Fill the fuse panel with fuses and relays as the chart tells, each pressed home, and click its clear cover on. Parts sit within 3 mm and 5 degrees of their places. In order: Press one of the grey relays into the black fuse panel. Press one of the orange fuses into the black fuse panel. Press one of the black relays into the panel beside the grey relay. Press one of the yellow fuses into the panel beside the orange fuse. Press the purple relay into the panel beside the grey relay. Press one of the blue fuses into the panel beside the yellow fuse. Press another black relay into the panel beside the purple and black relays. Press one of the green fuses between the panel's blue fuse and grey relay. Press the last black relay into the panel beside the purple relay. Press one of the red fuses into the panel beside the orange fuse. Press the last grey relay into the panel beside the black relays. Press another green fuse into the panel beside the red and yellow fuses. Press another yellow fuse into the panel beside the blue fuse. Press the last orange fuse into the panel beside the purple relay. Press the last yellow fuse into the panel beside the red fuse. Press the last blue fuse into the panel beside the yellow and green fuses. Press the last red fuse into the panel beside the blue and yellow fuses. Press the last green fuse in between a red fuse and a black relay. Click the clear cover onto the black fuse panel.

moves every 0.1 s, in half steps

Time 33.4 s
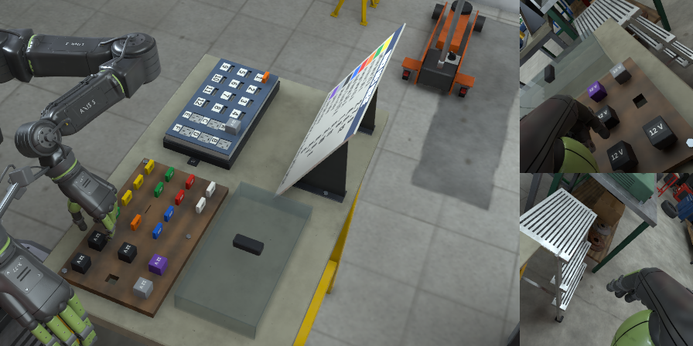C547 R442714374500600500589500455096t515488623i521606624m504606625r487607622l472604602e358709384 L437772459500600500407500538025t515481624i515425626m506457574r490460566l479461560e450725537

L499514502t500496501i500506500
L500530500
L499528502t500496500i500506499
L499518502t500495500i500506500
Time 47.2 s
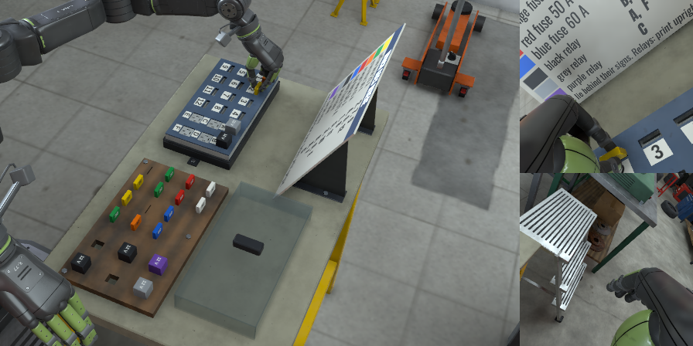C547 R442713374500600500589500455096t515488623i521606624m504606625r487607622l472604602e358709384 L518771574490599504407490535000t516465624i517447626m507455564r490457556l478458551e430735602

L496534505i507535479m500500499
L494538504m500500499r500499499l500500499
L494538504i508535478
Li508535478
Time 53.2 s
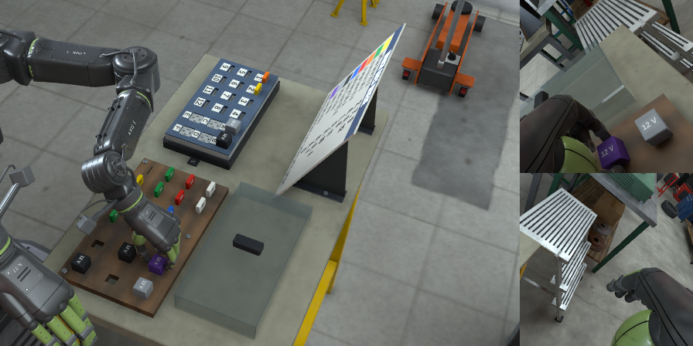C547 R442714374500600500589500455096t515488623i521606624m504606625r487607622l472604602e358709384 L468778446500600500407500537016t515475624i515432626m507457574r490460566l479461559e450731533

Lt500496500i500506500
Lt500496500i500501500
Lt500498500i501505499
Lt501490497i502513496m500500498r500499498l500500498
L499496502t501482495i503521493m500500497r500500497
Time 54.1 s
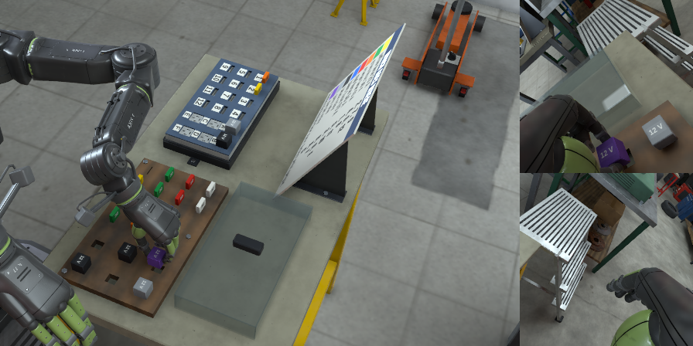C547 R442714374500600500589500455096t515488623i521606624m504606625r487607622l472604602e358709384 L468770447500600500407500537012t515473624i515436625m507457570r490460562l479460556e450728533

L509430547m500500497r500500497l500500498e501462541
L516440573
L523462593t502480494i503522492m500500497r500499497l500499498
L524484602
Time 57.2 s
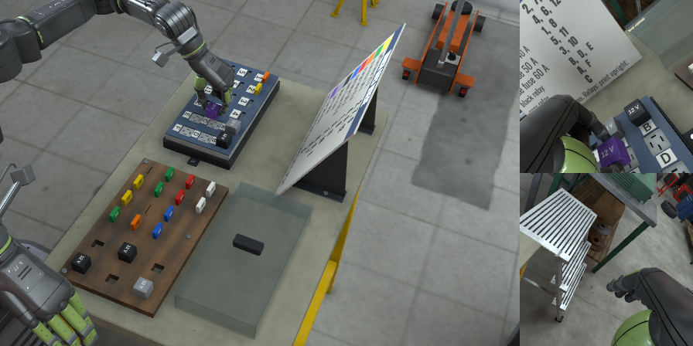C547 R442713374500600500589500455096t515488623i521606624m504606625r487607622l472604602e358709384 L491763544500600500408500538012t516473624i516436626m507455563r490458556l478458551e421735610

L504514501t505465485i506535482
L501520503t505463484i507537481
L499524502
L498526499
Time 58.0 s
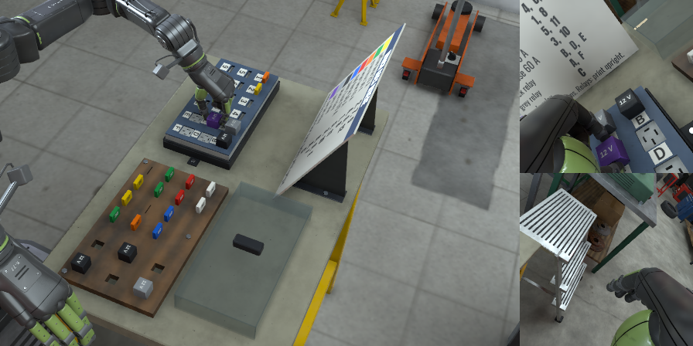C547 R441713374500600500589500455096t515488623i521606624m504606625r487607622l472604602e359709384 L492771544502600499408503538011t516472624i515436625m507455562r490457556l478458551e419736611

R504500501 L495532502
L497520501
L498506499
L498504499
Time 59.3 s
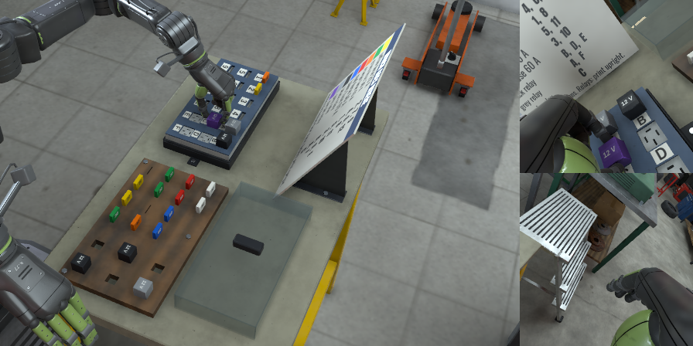C547 R442714374500600500589500455096t515488623i521606624m504606625r487607622l472604602e359709384 L491768544500600499408501538017t516475624i515432626m507455562r490457556l478458551e420736611

L486460464t499503500i500496499m500502507r500501503l500501503e521486480
L478468437i500498500m500502508r500502507l501502506e533484470
L473480418m499500506r500500504l501501503e541488463
L468492407i500501500m499500505r500500504e547490454
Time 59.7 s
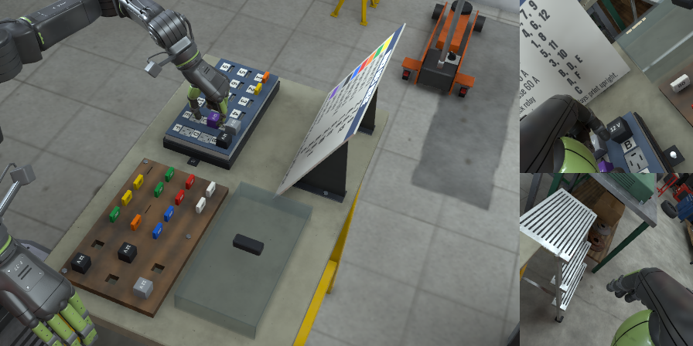C547 R442714374500600500589500455096t515488623i521606624m504606625r487607622l472604602e359709384 L487762532500600500408500538021t515478624i515428625m507457571r490459562l478461556e427733605

L467494405m500500502r500500502l500500502e547484448
L465496404i500501500m500500502r500500502
L466498407r500500502
L467498405500500500500l501500502
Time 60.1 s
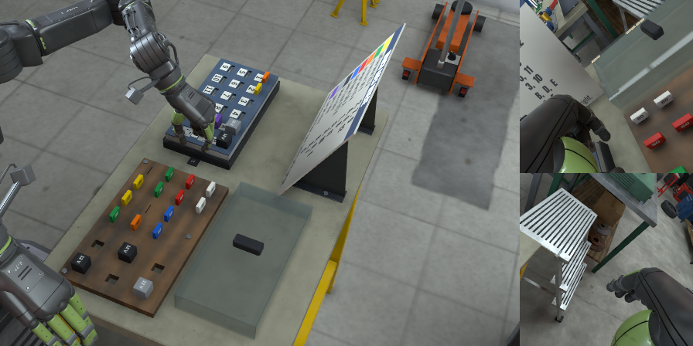C547 R442713374500600500589500455096t515488623i521606624m504606625r487607622l472604602e359709384 L481762511500600500408500538020t515478624i515428625m506457574r490459565l478461558e437730593

L469498406r500501501
L467498405r500501501
L466504407e534486415
L469512412e528490419
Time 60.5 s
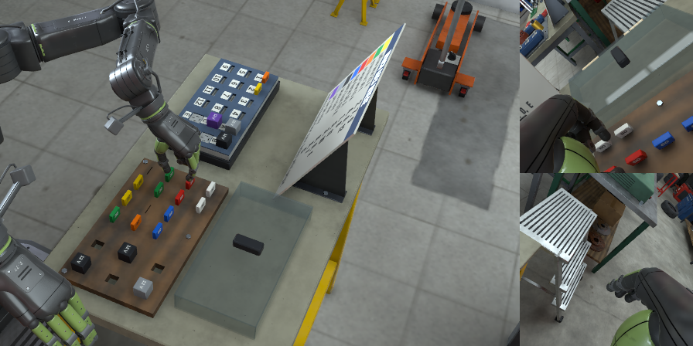C547 R442714374500600500589500455096t515488623i521606624m504606625r487607622l472604602e358709384 L474762490500600500408500538021t515478624i515428625m506457574r490460566l479461560e446728575

L477526435e519502441
L484538459
L492536482
L497524497
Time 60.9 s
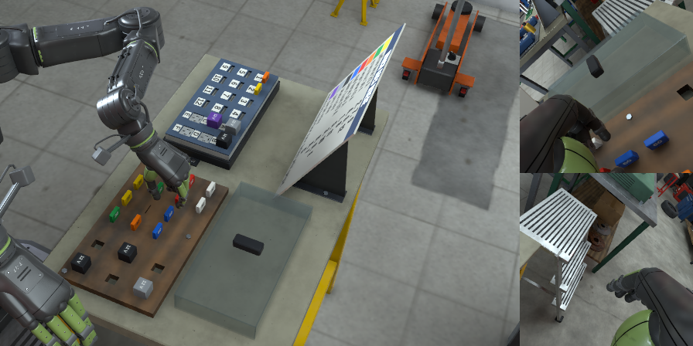C547 R442714374500600500589500455096t515488623i521606624m504606625r487607622l472604602e358709384 L471769479500600500407500538020t515478624i515428625m506457574r490460566l479461560e449729565

L497512503
L499502502500500500500
hold
hold
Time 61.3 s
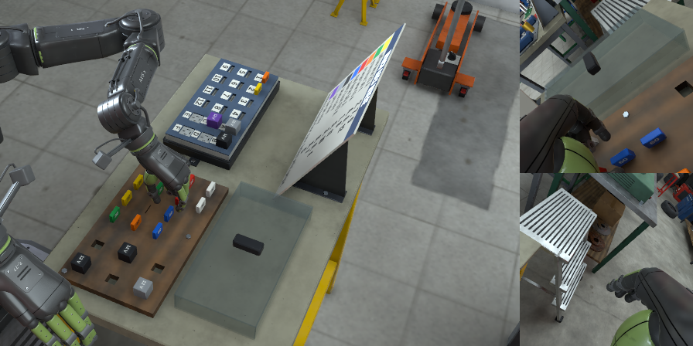C547 R442713374500600500589500455096t515488623i521606624m504606625r487607622l472604602e358709384 L470771479500600500408500538020t515478624i515428625m506457574r490460566l479461560e449730565

hold
hold
L499498504
L500498504
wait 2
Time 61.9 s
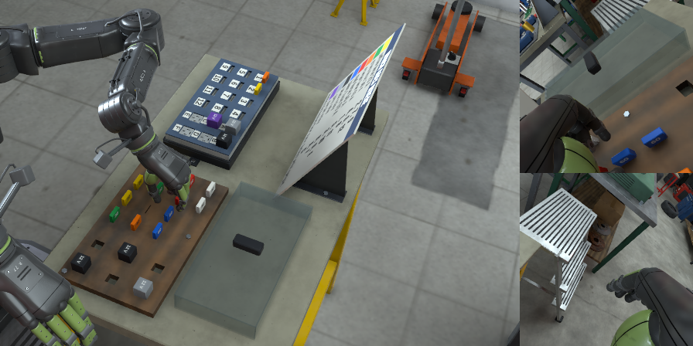C547 R442714374500600500589500455096t515488623i521606624m504606625r487607622l472604602e358709384 L471771479500600500408500538020t515478624i515428625m506457574r490460566l479461560e449730566

hold
L498510499t500496501i500506500
L496524499
L496528499t500496500i500506500
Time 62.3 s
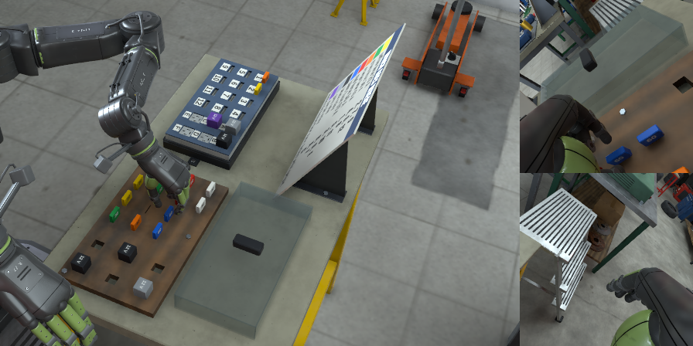C547 R442714374500600500589500455096t515488623i521606624m504606625r487607622l472604602e358709384 L470775479500600500408500538015t515475625i515433626m506457574r490460566l479461560e449732566

L497522501t499494500i500506500
L497510501i500506500
L499502502t500495500i501506500
Lt500495500i501506500
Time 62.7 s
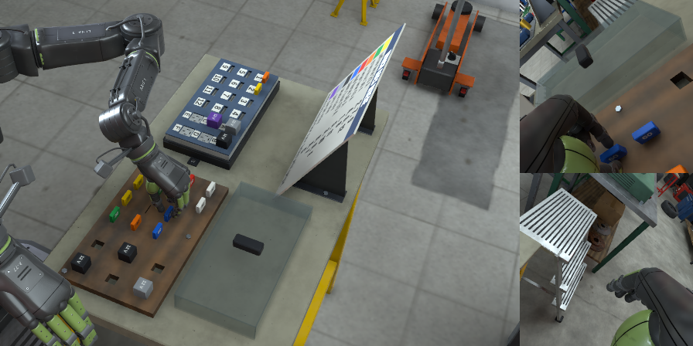C547 R442714374500600500589500455096t515488623i521606624m504606625r487607622l472604602e358709384 L471777479500600500408500538006t515469625i516440626m506457574r490460566l479461560e449733566

Lt501495500i501506500
Lt500495500i500506500
Lt500495500i501506500
Lt500498499i500503499
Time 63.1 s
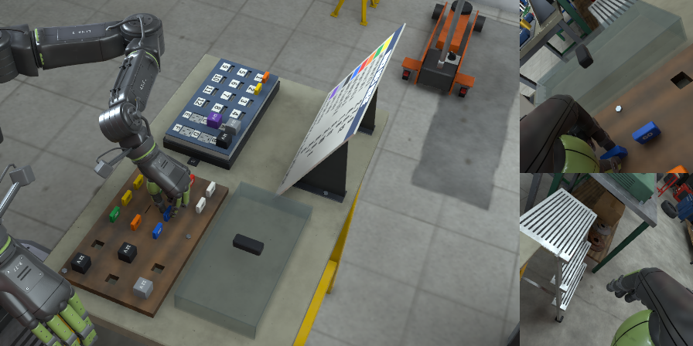C547 R442714374500600500589500455096t515488623i521606624m504606625r487607622l472604602e358709384 L471777479500600500408500538000t515465625i516444627m506457574r490460566l479461560e449733566

Lt500494498i501507497m500500499r500500499l500500499
Lt501490496i502511495m500500497r500500497l500500497
Lt501486495i502510495
Li502510495m500500497r500500497
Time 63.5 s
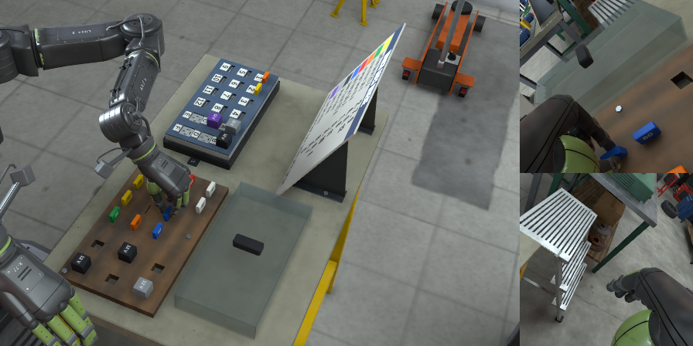C547 R442714374500600500589500455096t515488623i521606624m504606625r487607622l472604602e358709384 L471777479500600500408500538000t515464624i516445626m506457571r490460563l479461557e449733566

L497494501t501488496i502512495m500500497r500500497l501499498
L497480501t501490497m500500497l501499498
L499462502m500500497r500500497l501499498
L502444505m500500497r500500497l500500498
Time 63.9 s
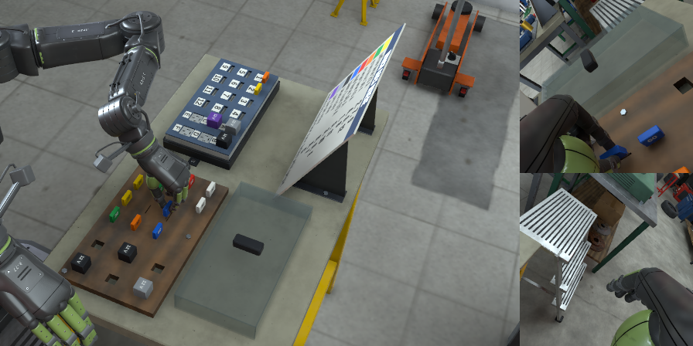C547 R442714374500600500589500455096t515488623i521606624m504606625r487607622l472604602e358709384 L471772479500600500408500538000t515464624i516445626m506457568r490460560l479460555e449732566

L507432516e494466509
L517434537m500500497r500499497l500500498
L529442561500498500500
L537462580
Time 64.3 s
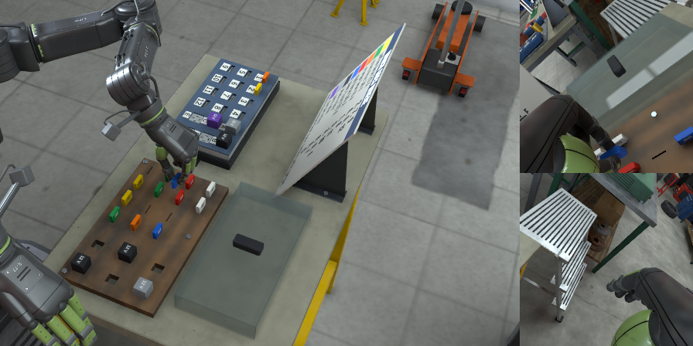C547 R442714374500600500589500455096t515488623i521606624m504606625r487607622l472604602e358709383 L475759489500600500407500537000t515464624i516445626m506456565r490459557l479460552e447726572

L542480588m500499498r500499499l500499499
L543494591
L543498591500498500500
L543498591m500499499r499499499l500499499e465506561
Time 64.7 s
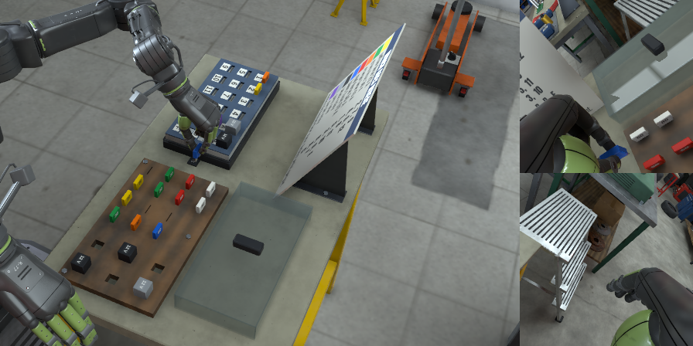C547 R442713374500600500589500455096t515488623i521606624m504606625r487607622l472604602e358709383 L485758509500600500407500537000t515464624i516445626m506455563r490458557l478459552e440729587

L542500588
L541498590
L541498590500498500500
L543498591
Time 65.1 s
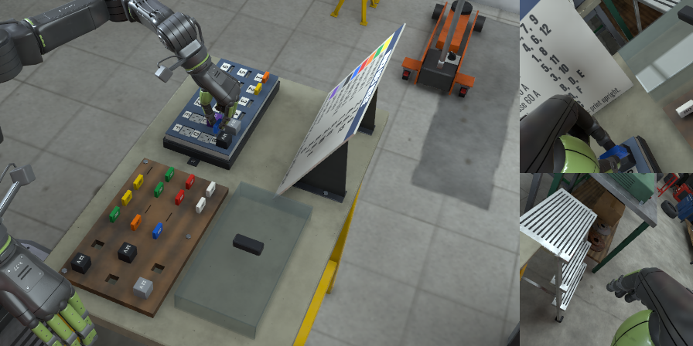C547 R442713374500600500589500455096t515488623i521606624m504606625r487607622l472604602e358709384 L495758529500600500407500536000t515464624i516445626m506455563r490458556l478458551e433731598

L542498588
L542498588
L542498588501498498500
L540498587
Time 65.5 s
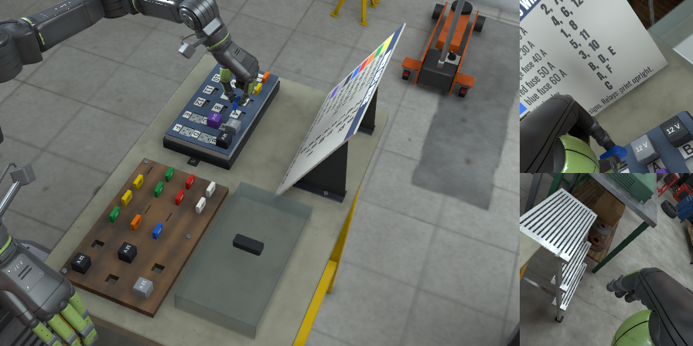C547 R442713374500600500589500455096t515488623i521606624m504606625r487607622l472604602e358709384 L505758549500600500406500535000t515464624i516445626m506455563r490458556l478458551e428733604

L539502585
L534510572
L522518552502498501500
L512522529
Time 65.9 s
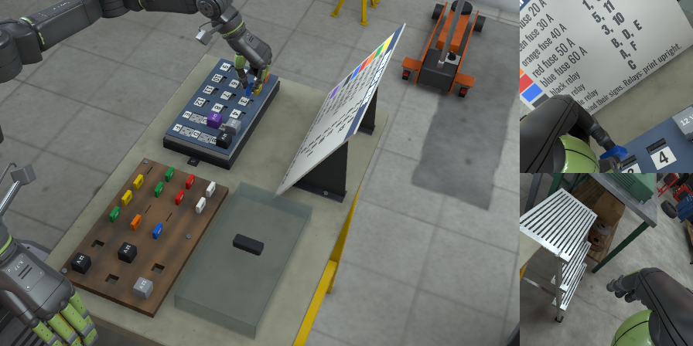C547 R442713374500600500589500455096t515488623i521606624m504606625r487607622l472604602e358709384 L512761563499600500406500535000t515464624i516445626m506455563r490458556l478458551e426734606

L503520510
L497510501501500498500
hold
hold
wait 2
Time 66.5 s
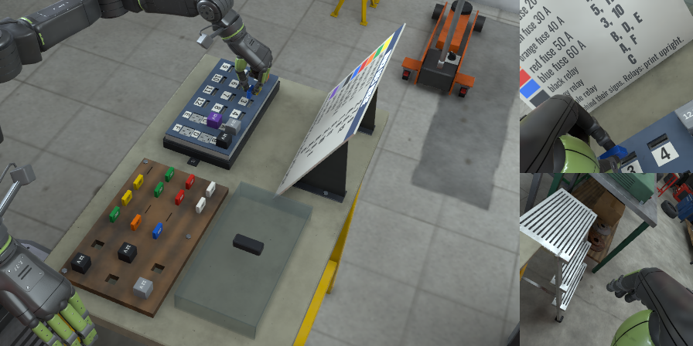C547 R442713374500600500589500455096t515488623i521606624m504606625r487607622l472604602e358709384 L512764564500600500406500535000t515464624i516445626m506455563r490458556l478458551e425735607

hold
L497496497
Lt502490497r500499500
L497496497
hold
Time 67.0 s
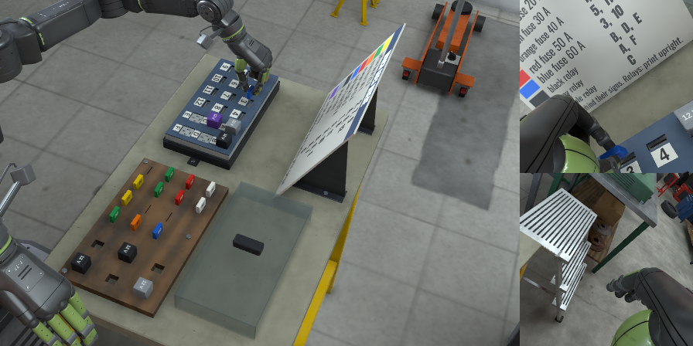C547 R442713374500600500589500455096t515488623i521606624m504606625r487607622l472604602e358709384 L512764563500600500406500535000t515464624i516445626m506455563r490457556l478458551e425735607

hold
L498504499499500502500
L499514502501500503500
L499520502
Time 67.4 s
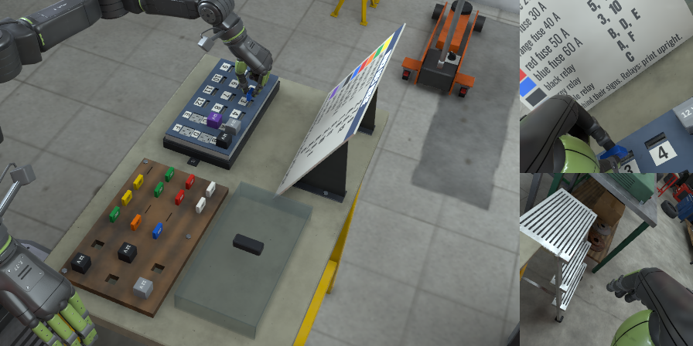C547 R442713374500600500589500455096t515488623i521606624m504606625r487607622l472604602e358709384 L512766564499600501406499535000t515464624i516445626m506455563r490457556l478458551e425735606

L498522499
L496520499
L496516499
hold
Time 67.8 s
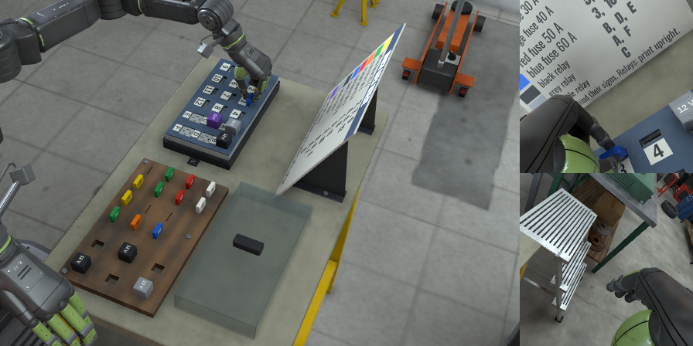C547 R442713374500600500589500455096t515488623i521606624m504606625r487607622l472604602e358709384 L512770563499600501406499535000t515464624i516445626m506455563r490457556l478458551e425736607

L497506501
hold
hold
L499508504t503486496i503516494m500501501
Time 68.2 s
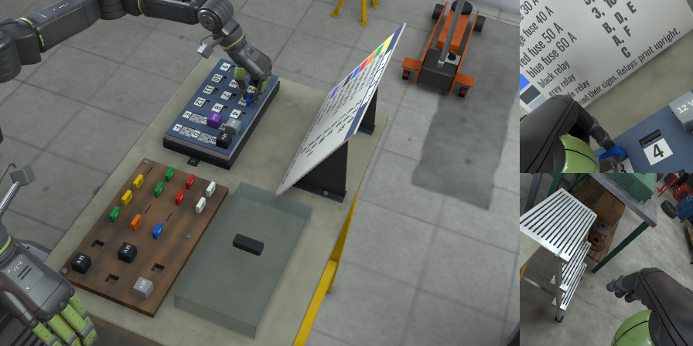C547 R442713374500600500589500455096t515488623i521606624m504606625r487607622l472604602e359709384 L512770563499600500406499535000t515464624i516445625m506455563r490457556l478458551e425736607

L499514504t504475490i505526487r500501501l501501501
L499526504t505465483i507535479r500500501
L497534503t505465482
L496540505m500500499r500499499
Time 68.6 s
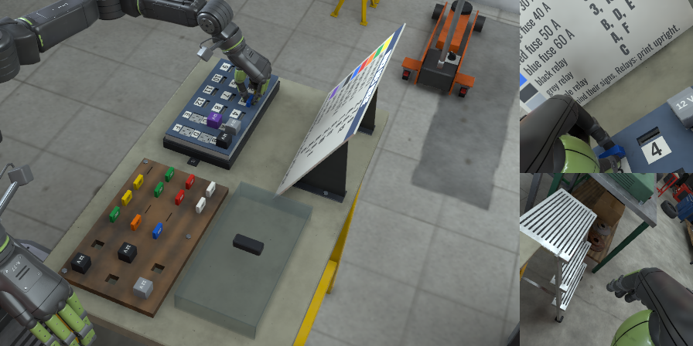C547 R441713374500600500589500455096t515488623i521606624m504606625r487607622l472604602e359709384 L512772563501600500406501535000t515463624i517446625m506456564r490457557l478459552e424737607

L496538505t504465482l500500499
L496538505502500505500m500499499
Re500502500 L498536506e500496500
L499520504
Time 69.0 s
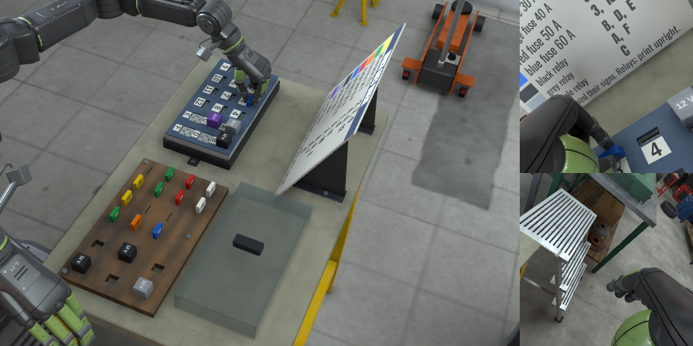C547 R441713374500600500589500455096t515488623i521606624m504606625r487607622l472604602e359709384 L512772563501600499406501535000t515463624i516446625m506455563r490457556l478459551e424736608

L499506504
L499504502
hold
L497504503
hold
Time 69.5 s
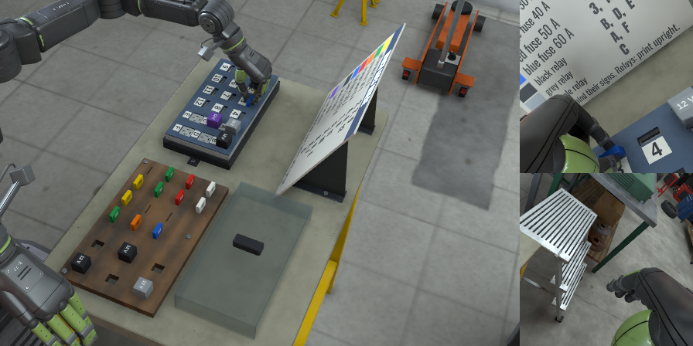C547 R442713374500600500589500455096t515488623i521606624m504606625r487607622l472604602e359709384 L512772563499600500406499535000t515463624i516446625m506455563r490457556l478459551e424736607

Lt503473488i505527486
L497500503t501490497i502510497
L497498503t500501500i500499500
L497494501t500503500i499497500
L497486501t500505500i499496499
